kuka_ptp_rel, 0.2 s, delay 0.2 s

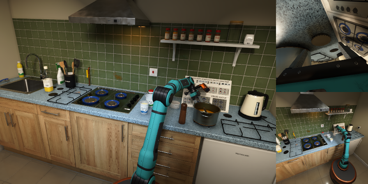R joints -3 15 83 -38 85 98, 813 -96 72, 0 -61 -79, 100 0 0, 104. Base. Camera -705 -473 720, 76 54 -36, 59 -81 3

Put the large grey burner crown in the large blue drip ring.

PTP_REL {A1 0.89, A2 -0.06, A3 1.75, A4 -0.20, A5 -1.87, A6 0.34}
